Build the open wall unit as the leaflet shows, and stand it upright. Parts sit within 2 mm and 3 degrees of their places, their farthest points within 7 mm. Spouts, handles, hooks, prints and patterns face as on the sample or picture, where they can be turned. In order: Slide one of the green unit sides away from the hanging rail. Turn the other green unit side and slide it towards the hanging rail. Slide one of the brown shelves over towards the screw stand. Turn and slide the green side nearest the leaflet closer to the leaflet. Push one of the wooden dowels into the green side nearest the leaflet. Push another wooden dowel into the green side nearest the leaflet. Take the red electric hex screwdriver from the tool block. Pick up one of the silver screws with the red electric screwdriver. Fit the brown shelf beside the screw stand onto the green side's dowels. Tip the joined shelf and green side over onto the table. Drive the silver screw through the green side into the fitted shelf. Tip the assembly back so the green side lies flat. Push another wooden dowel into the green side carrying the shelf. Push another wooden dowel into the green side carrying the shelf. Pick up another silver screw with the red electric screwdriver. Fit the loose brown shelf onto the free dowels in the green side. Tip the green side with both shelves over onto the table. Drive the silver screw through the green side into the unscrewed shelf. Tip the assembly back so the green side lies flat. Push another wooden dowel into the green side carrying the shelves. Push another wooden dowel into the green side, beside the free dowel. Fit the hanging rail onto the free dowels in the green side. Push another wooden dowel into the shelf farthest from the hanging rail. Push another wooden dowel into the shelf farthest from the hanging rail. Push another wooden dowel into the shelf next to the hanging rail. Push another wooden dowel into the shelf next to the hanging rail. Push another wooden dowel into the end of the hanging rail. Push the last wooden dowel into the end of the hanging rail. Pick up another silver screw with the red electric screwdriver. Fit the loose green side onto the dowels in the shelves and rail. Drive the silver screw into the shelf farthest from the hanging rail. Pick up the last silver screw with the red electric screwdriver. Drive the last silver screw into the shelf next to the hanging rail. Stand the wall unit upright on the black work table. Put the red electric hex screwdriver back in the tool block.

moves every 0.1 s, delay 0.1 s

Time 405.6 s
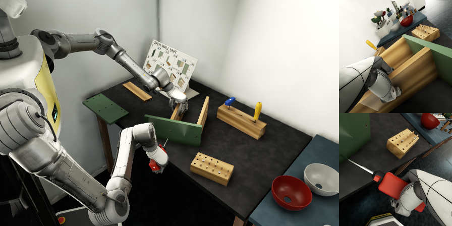C537 R482736461468592521587538469000t517541629i525558632m506549631r489557630e451687372 L511719541503600499405503531010t515468634i525442636m506442635r489443632e410630571

R507498473496504498500t501521492e504498484 L504484510512499497500t504463484i496520490
R508498467496504498500t501521492r500499500e502498480 L504478513515500495500t504463484
R509498463497504499500t501521492e501498477 L504476514518500494500t504463484
R508498465497504499500t501521492e500497478 L503478513519501494500t504463484
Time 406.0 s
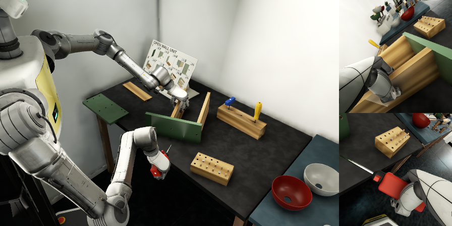C537 R486736450471594518586534463000t517541629i525558632m506549631r489557629e451687365 L513715547505599515405500530010t515469634i525443635m506442635r489442632e408630571

R506499470497503499500t501521492e500497483 L504480512518501494500t504463484
R505498478498502499500t501521493r500498499e501497488 L504483511518501494500t504463484
R504498484498502499500t501521493 L503486510518501494500t504462484
R502498491t501521492i497487495 L502487509518500494500t504462484
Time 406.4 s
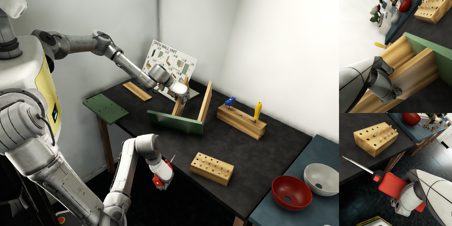C537 R489736437472595516585532457000t517541629i525558632m506549631r489557630e451686356 L515707554514590541405500532010t515469634i525443635m506442635r489442632e406632571

Rt502522492r500499500 L502488508518500494500t504463484
Rt501522492i498487495 L499491499518501494500t504462484
Rt501521492 L495493488518501494500t504462484i496519491
Rt501521492 L492496479518500494500t504462484
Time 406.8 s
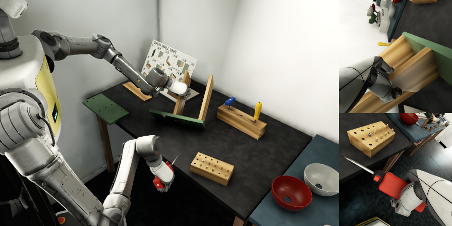C537 R490736435473595515584531456000t517541629i523558632m506549631r489557630e451685355 L516703558522575563406500533010t515469634i525443635m506442635r489442632e406636570

Rt501521492 L491498475518500493500t504463484
Rt501521492 L490501474518501494500t504462484e508521486
R499499499t501521493 L490504475518501494500t504462484i494518491e509521484
Rt501521493 L490507475518501494500t505462484e510523481
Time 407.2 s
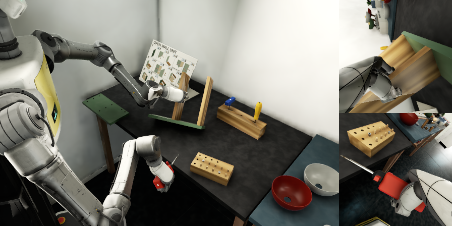C537 R490736435473595515584531456000t517541629i523558632m506549631r489557630e451685355 L513701549529553580406501533010t515469634i527443635m506443635r489442632e407645565

Rt501521493 L490510475518501494500t505462484e510524479
Rt501522492 L490512476518500494500t505462484i498519491e510526477
Rt501522492 L490515477518499494500t505462484e510526475
Rt501522492 L491516480516500495500t504462484e509522477
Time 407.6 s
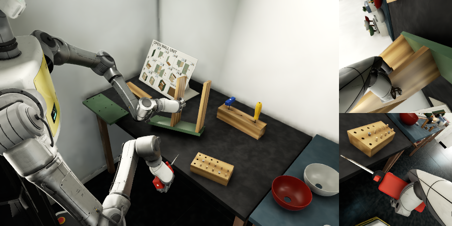C537 R490736435473595515584531456000t517540629i523558632m506549631r489557630e451685356 L510703539533527590406500535010t515469634i523443635m506443635r489442632e411654557

Rt501522492 L493512485513500495500t504462484
Rt501522492 L495505488509500496500t504462484r500505498
Rt501522492 L495503490506500497500t504462484
Rt501521492 L496501492504500498500t504462484
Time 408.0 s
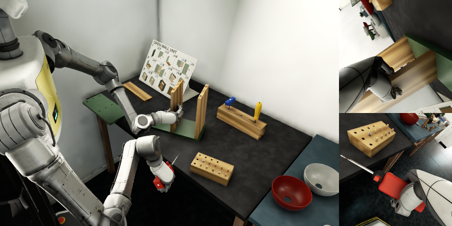C537 R490736436473595515584531456000t517540629i523558632m506549631r489557630e451686356 L507708532535505594406499535010t515469634i524443635m506443635r489443631e414662549

Rt501521492 L497501494503499499500t504462484
Rt501521492 L498501496t504462483i497518491
Rt501521493 Lt504462483
Rt501521493 Lt504462484
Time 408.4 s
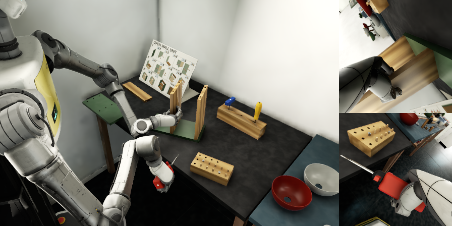C537 R490736435473595515584531456000t517541629i523558632m506549631r489557630e451685355 L506708530534500594406499534010t515469634i525443635m506443635r488443631e414664546

Rt501521493 Lt504462484i495517492
Rt501522492 L499498499500500500500t504462484
Rt501522492 Lt504462484
Rt501522492 Lt504462484
Rt501522492 Lt504462484
Rt501521492 L499497499t504462484i494518492
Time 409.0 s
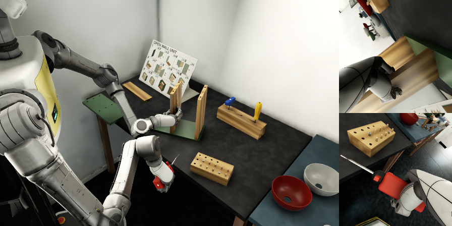C537 R490736435473595515584531456000t517540629i523558632m506549631r489557630e451685355 L506708530534500594406500534010t515469634i527443635m506443635r488443631e414664546

Rt501521492 Lt505462484
Rt501521492 Lt505462484
Rt501521493 Lt505461484
Rt501521493 Lt505461483i490517491
Rt501521493 L499497499500500500500t505461483i490518491
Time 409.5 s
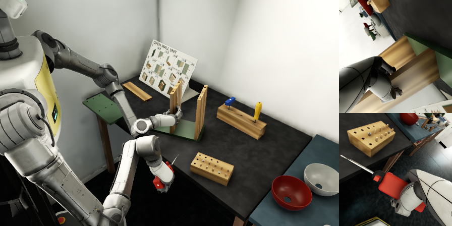C537 R490736435473595515584531456000t517541629i523558632m506549631r489557630e451685355 L506708530534500594406501534010t515470634i531444635m506443635r488443631e414664546

Rt501521492 Lt505461484
Rt501522492 Lt506461484
Rt501521492 Lt506461483
Rt501521492 L499498499t503476493i496512495m500507497r500504498
Rt501521492 Lt500496499i499502499m500501499r500501500
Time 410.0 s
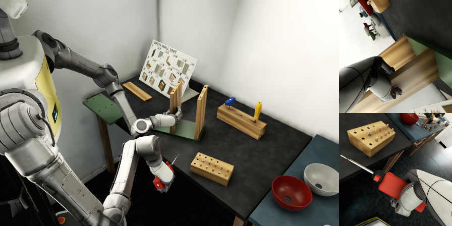C537 R490736435473595515584531456000t517541629i523558632m506549631r489557630e451686355 L506708530534500594406500534010t515469634i526443635m506443635r488443631e414664546

Rt500521493 Lt500501500i501500500m499500500r500499500
Rt500520493 Li501500500m500499500
Rt500521493 Lt500500499i500499500r500499500
Rt500521492 Lm500499500r500499500
Rt500521492 Lt500503499i500496499m500496499r500496500
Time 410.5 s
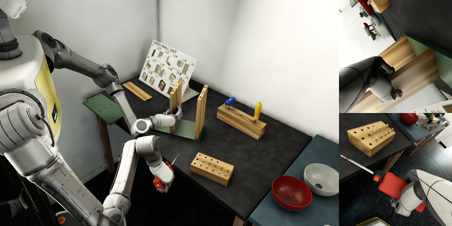C537 R490736435473595515584531456000t517541629i523558632m506549631r489557630e451685355 L506708530534500594406501534014t515472634i527441636m507441636r488441632e414664546

Rt500521492 Lt499505500i499490499m500490499r500491499
Rt500521493 Lt499506501i499486500m500487500r500488500
Rt500520493 Lt499506501i499486501m500487501r500487500
Rt500521493 Lt500502500i499492500r500491500
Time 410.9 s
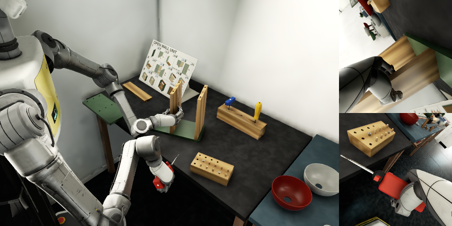C537 R490736435473595515584531456000t517541629i523558632m506549631r489557630e451685355 L506708530534500594406501534029t514476634i526432635m507431635r488432631e414664546

Rt500521493 Lt500499500m500496500
Rt500521493 Lt500497500
Rt500521492
Rt500522492 L498499497t500498500
Rt500521492 L495499490500500501500
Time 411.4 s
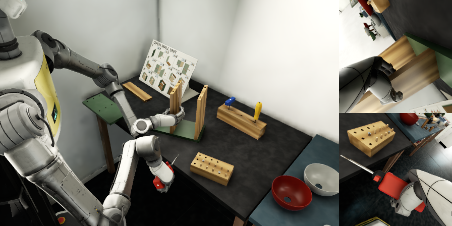C537 R490736435473595515584531456000t517540629i523558632m506549631r489557630e451685355 L506708530534500594406500534037t514477634i525424635m506423635r488423631e414664546

Rt500521493 L492498482t500499500
Rt500521493 L489493473
Rt500521493 L488490468
Rt500521492 L488490468
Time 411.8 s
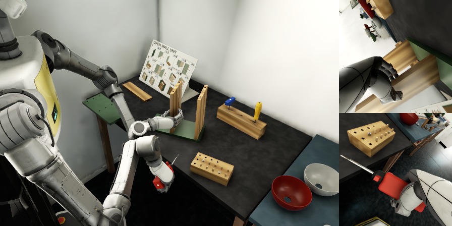C537 R490736435473595515584531456000t517540629i523558632m506549631r489557630e451685355 L503707523534500594406500534036t514475634i525424635m506423635r488423631e414667544

Rt500522492 L489491473e506506489
Rt500521493 L491492479
Rt500521493 L494494486
Rt500521493 L497497493
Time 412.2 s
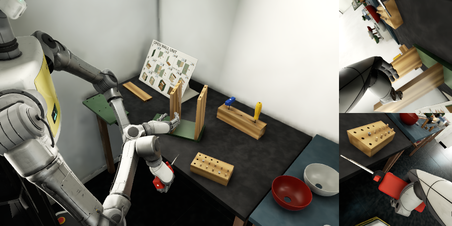C537 R490736435473595515584531456000t517540629i523558632m506549631r489557630e451686356 L499703511534501594406500534036t514475634i525424635m506423635r488423631e416670539

Rt500521492
Rt500522492
Rt500521493i499488496
Rt500521493
Rt500521493
Rt500521492i498487495 Lt500502500i500496501m500502499
Rt500522492 Lt498512502i498485503m499516489r500510495
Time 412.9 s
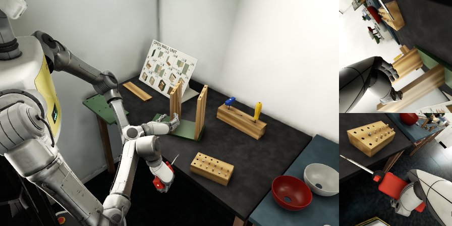C537 R490736435473595515584531456000t517540629i524558632m506549631r489557630e451686356 L499703509534500594406500534036t514475634i525424635m506423635r488423631e416670538

Rt500521492 Lt496524502i496475502m499528469r500528478
Rt500521493 Lt496526499i495472498m500524457r501533456
Rt500521493 Lt497522497i494481496m501511462r500520451
Rt500521493 Li495490497m501500480r501505470
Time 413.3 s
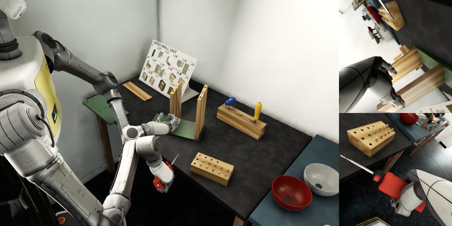C537 R490736435473595515584531456000t517541629i524558632m506549631r489557630e451686355 L499703509534500594406500534057t510498636i521397637m506451603r488453605e416670538

Rt500521492 Lm501500491r501498487
Rt500521492 Lr501499495
Rt500521492 Lt501497501i500501501m500501498r500499497
R498493499501499500500t500521493 L500497499497500500500t501493501i500505502
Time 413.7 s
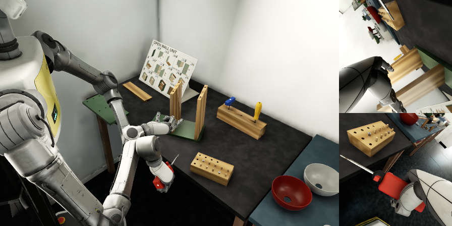C537 R490736435473595515584531456000t517541629i524558632m506549631r489557630e451686355 L499703509534500594406500534074t509510633i516387634m507453581r489457573e416670538

R495486498501498501500t500520493 L501493499494501500500t502490501i500507501
R487483496501496501500t500520493 L502489499491501501500t502490500i500509501
R477483494502495502500t500521493 L503486499487501502500t502491500i500510500
R469484491502495502500t500521493e490501485 L504483499484501502500t502491500i500510500
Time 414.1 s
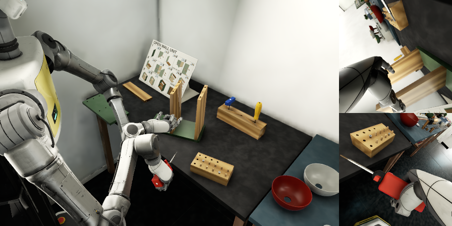C537 R487732434471595515585532459000t517541629i524558632m506549631r489557630e450686354 L500701509535508593406502534059t510499634i516396636m507453580r489457572e415669540

R465485490502495503500t500521493e488501483 L504481500482501502500t502490500i500510500
R467487491502495503500t500521492e488501485 L505481499482501502500t502490500i500510500
R471490492502495502500t500521492e489502488 L507482498482501502500t502490500i500510500
R478492494501496502500t500521492e492501491 L509483496482501502500t502491500i500510500
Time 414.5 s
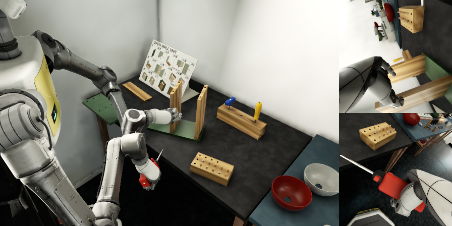C537 R473726430467593516587537467000t517540629i524558632m506549631r489557630e445686347 L502694509535534587407508535040t512487634i516410636m507453580r489457572e414666545

R484494495501498502500t500520493e494501494 L510484493481500502500t502492500i500511500
R491496497501499501500t500520493 L512486490481499502500t501493500i500511500
Rt500520493 L514487486482499503500t501493500i500511500
Rt500520493 L517489483482499503500t502492500i500506500e515497491
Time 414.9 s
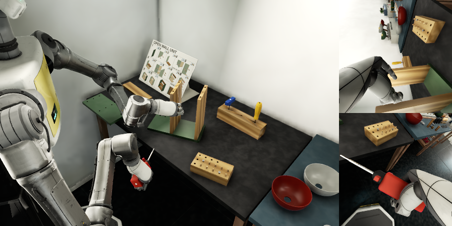C537 R466723428464592516587539471000t517541629i524558632m506549631r489557630e442687343 L508688505533561572406515530020t514476634i517425636m507453580r489457572e416664545

Rt500520493 L520491479482498503500t502490500i500506499e519498487
Rt500520493 L522493474482497504500t500499500i500505499
Rt500520493 L523496471482497505500t501490497i502516496m500500498r500500498
Rt500520493 L523501469483496505500t500499500i500501500m500499500r500500499
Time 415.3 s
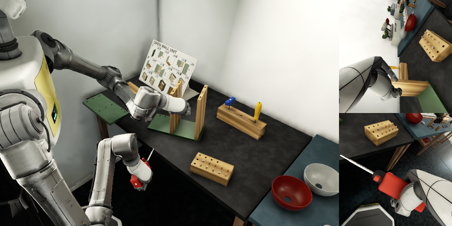C537 R466723428464592516587539471000t517541629i524558632m506549631r489557630e442687343 L516686496528578556404517524009t516467634i517432635m507453580r489457572e423664540

R499498500t500520493 L523506468483496505500t500498500i500499500m500500501
Rt500520493 L521514468483496505500t501487496i502510496m500500499r500500499
Rt500520493 L519521468483495505500t500501501i499498501m500501500r500500501e513506471
Rt500520493 L516529469484494505500t500497499i499500500
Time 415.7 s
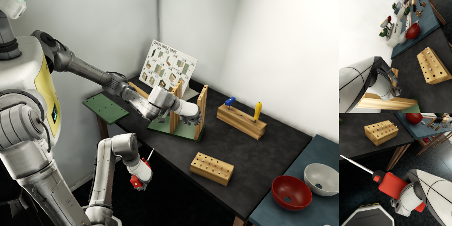C537 R466723428464592516587539471000t517541629i524558632m506549631r489557630e442687343 L526690481517592535402513513000t517461633i518440633m507453580r489457570e431667527

Rt500520493 L514535470485495505500t499507502i498492503m500500501
Rt500520493 L510538472486495505500
Rt500520493 L508536475488495505500
Rt500520493 L505530481491496504500t500501501
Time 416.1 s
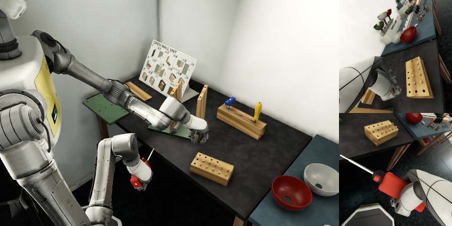C537 R466723428464592516587539471000t517541629i524558632m506549631r489557630e442687343 L532705467506599514400506502003t516464634i517436635m507453580r489457571e434671514

Rt500520493 L503523487493498502500
Rt500520493 L502516491495498501500
Rt500520493i498487495 L501510494497498501500
Rt500520493 L500506496498499500500
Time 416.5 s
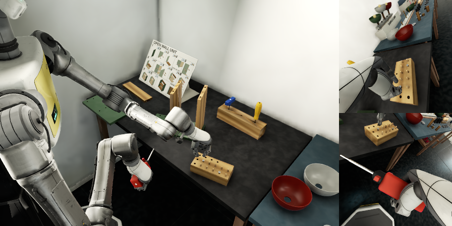C537 R466723428464592516587539471000t517541629i524558632m506549631r489557630e442687343 L535716459501600503400501497005t516465635i517435636m507453580r489457571e435673506

Rt500520493m499498499 L500504497498500500500
Rt500520493 L500502499
Rt500520493 L499500500
Rt500520493m500499499
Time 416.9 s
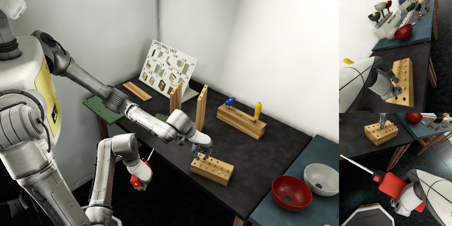C537 R466723428464592516587539471000t517541629i524558632m505549630r489557630e442687343 L535719458500600500400500496005t516465635i517435636m507453580r489457571e435674504

Rt500520493
Rt500520493
Rt500520493
Rt500520493 L499499501
R499498501t500520493 L499499502
Rt499520493
Rt499520493r500498499
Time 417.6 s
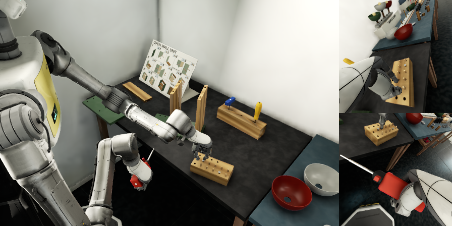C537 R466723428464592516587539471000t517541629i524558632m505549630r489557630e442687343 L535719458500600500400500496005t516465635i517435636m507453580r489457571e435674504

Rt499520493
Rt499520493 L499499500
Rt499520493r500499500 L499502499
Rt499520493 L499509498e502499497
Rt499520493 L500514498e502500496
Rt499520493m501500500 L500513498e501501495
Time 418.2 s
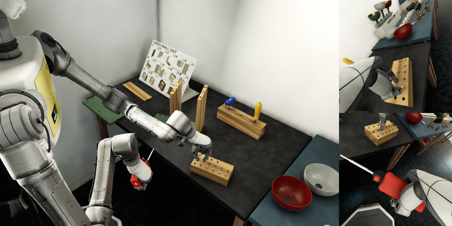C537 R466723428464592516587539471000t517541629i524558632m505549630r489557630e442687344 L535721458500600500400500496005t516465635i517435636m507453580r489457571e435674504

Rt499520493 L499511499e500501496
Rt499520493 L498508500
Rt499520494m499499500 L498505500
Rt499520494 L499503500
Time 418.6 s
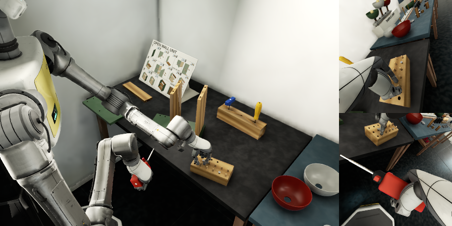C537 R466723428464592516587539471000t517541629i524558632m507549630r489557630e442687344 L536726457500600500400500496005t516465635i517435636m507453580r489457571e434674503

Rt499521493
Rt499522492 L499500500
Rt499522492 Li500499500
Rt499521493
Rt499521493
Rt499521493 Lt500496500i500503500
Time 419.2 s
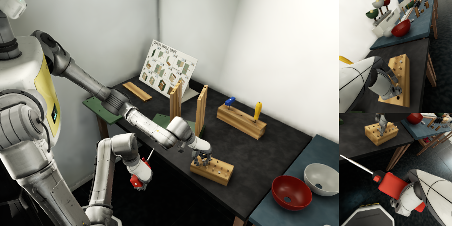C537 R466723428464592516587539471000t517540629i524558632m505549631r489557630e442687344 L536727457500600500400500496005t516465635i517435635m507453580r489457571e434674502

Rt499521493 Lt500497499i500501499
Rt499521493 Lt501494499i501505499m500500498r500500498
Rt499521493 Lt501494498m500500496r500500497
Rt499521493 Lt500496499r500500497
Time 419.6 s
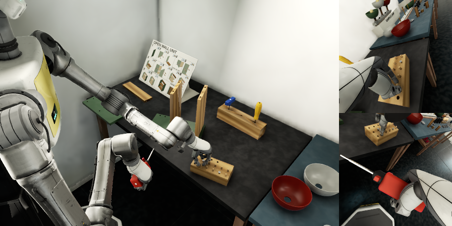C537 R466723428464592516587539471000t517540630i524558632m505549631r489557630e442687344 L536727457500600500400500497000t517461634i518438635m507453579r489456570e434674502

Rt499522492 Lm500500497r500500497
Rt499522492 Lm500500497r500499497
Rt499521493 Li500502499
Rt499521493 L499499501
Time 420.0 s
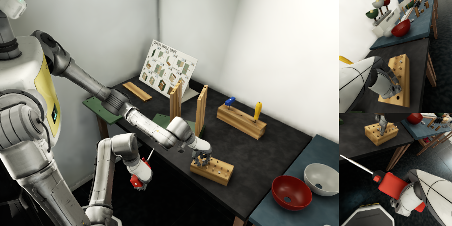C537 R466723428464592516587539471000t517540629i524558632m505549631r489557630e442687344 L536727457500600500400500496000t517460634i518439635m507453574r489456566e434675502

Rt499521493 L499497501
Rt499521493 L499495500
Rt499521493 L499493500
Rt499522492 L499493500
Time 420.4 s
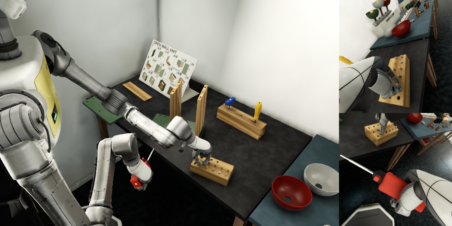C537 R466723428464592516587539471000t517540630i524558632m505549631r489557630e442687344 L536726457500600500400500497000t517460634i517439635m507453574r489455566e434674502

Rt499522492 L499495501
Rt499521493
Rt499521493
Rt499521493
Rt499521493 L499496500
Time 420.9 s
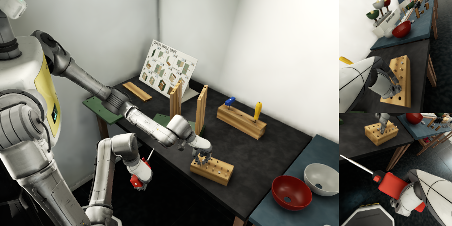C537 R466723428464592516587539471000t517540630i524558632m505549631r489557630e442687344 L536725457500600500400500497000t517460634i517439635m507453574r489455566e434674503

Rt499522492 L499488500
Rt499522492 L496480503
Rt499521492 L491475511500499501500
Rt499521493 L484477521
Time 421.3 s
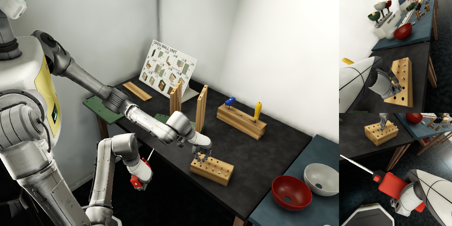C537 R466723428464592516587540471000t517540629i524558632m505549631r489557630e442687344 L535719458500600500400500496000t517460634i517439635m507453574r489455566e434674504

Rt499521493 L476488531
Rt498521493 L470498539e474507536
Rt499521493 L468501542e471505538
Rt499521493 L468502542
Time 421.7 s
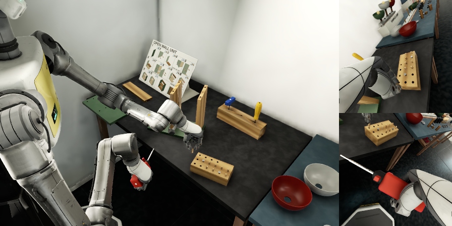C537 R466723428464592516587540471000t517540629i524558632m505549631r489557630e442687344 L524715472500600500400500496000t517460634i517439635m507453574r489455566e426676516

Rt499522492r500499500 L467503541
Rt499522492 L466504540
Rt499522492 L464504537
Rt498521493 L462505534500499500500
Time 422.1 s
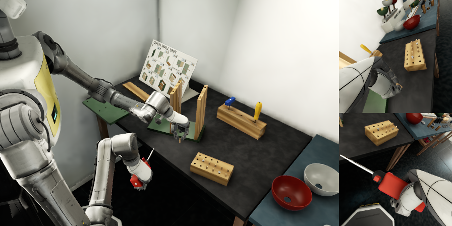C537 R466723428464592516587540471000t517540629i524558632m505549631r489558630e442687343 L510716490500600500400500496000t517460634i517439635m507453574r489455566e411678531

Rt498521493 L459506531e459498526
Rt498521493 L457508528501499501500e458496524
Rt498521492 L456509524501499501500e457497519
Rt498522492 L455510520500499501500e455497515
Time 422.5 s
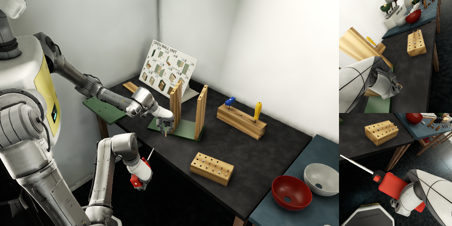C537 R466723429464592516587539471000t517540629i524558632m505549631r489558630e442687344 L489720504500600500400500494000t517460634i517439635m507453574r489455566e386677544

Rt498521493 L453511516500499501500e453496512
Rt498521493r500498499 L453512515500499500500e452495509
Rt498521493 L453514516500498500500e452493508
Rt498521492 L459514521500498501500
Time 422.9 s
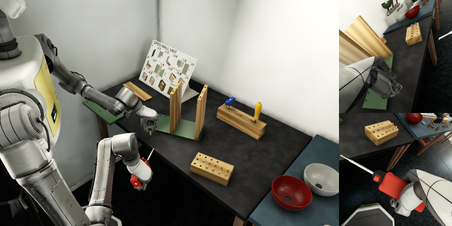C537 R466723429464592516587539471000t517540629i524558632m505549631r489557630e442687344 L471724510500600500400500492000t517460634i517439635m507453574r489455566e370676547

Rt498522492r500499500 L473512532500497501500
Rt498521493 L490509541500497500500
Rt498521493 L509505543500497500500
Rt498521493 L524500541
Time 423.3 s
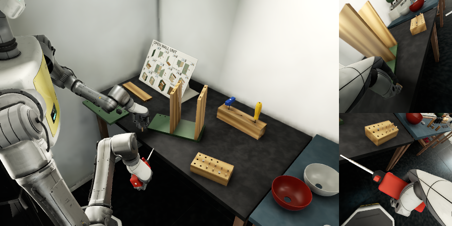C537 R466723429464592516587539471000t517540629i524558632m505549631r489558630e442687344 L462730525499600500401499488000t517460634i517439635m507453574r489455566e355670552

Rt498521492 L532497539501498500500
Rt498522492 L534496537501497500500
Rt498521493 L534496536
Rt498521493 L533495533500498499500e531489510
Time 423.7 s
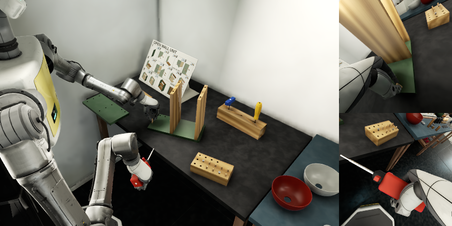C537 R466723429464592516587539471000t517540629i524558632m505549631r489558630e442687344 L476729543499600500401499485000t517460634i517439635m507453574r489455566e365665558

Rt498521493 L529495528
Rt498521492 L523496523501498500500
Rt498522492 L516497516
Rt498521492 L511498510
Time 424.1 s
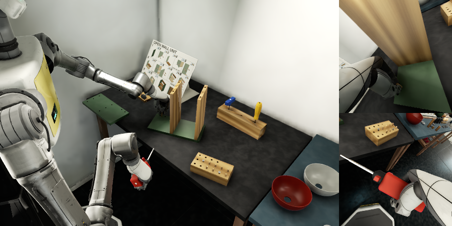C537 R466723429464592516587539471000t517540629i524558632m505549631r489558630e442687344 L488728555499600500402499482000t517460634i517439635m507453574r489455566e376661562

Rt498521493 L507498507
Rt498521493 L504498505
Rt498521493 L502498502
Rt498521493
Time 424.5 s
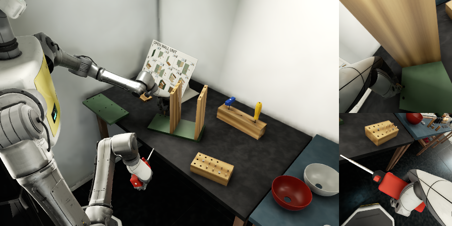C537 R466723429464592516587539471000t517540629i524558632m505549631r489558630e442687344 L491728558499600500402499482000t517460634i517439635m507453574r489455566e380660562

Rt498521492 L499499498500500499500
Rt498522492 Lt499498500
Rt498521492 Lt499498500
Rt497521493 Lt499497499
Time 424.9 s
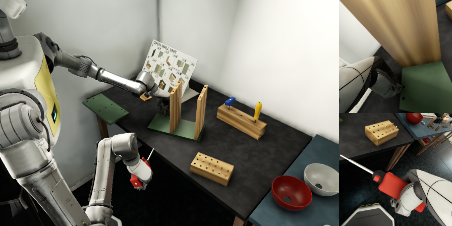C537 R466723429464592516587539471000t517540629i524558632m505549631r489558630e442687344 L491728558500600500402500482000t517461634i517439634m507453574r489455566e380660562

Rt497521493 Lt499497499
Rt497521493 L500499498t499497499
Rt498521492 Lt499497499
Rt498521492 Lt499497499
